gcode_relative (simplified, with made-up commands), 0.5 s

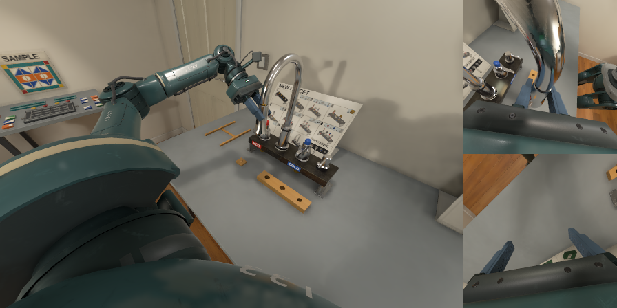R 417 -308 394, 0 1 -100, 42 91 1, 110. L 468 328 311, 9 -78 -62, -99 -12 0, 30. Base. Head 47 40. Camera 86 63 534, 52 56 -64, 73 -68 0

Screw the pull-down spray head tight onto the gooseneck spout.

T2 G91 G1 X2.8 Y2.0 Z-0.8 A0.2 B0.1 C40.0 S22.2
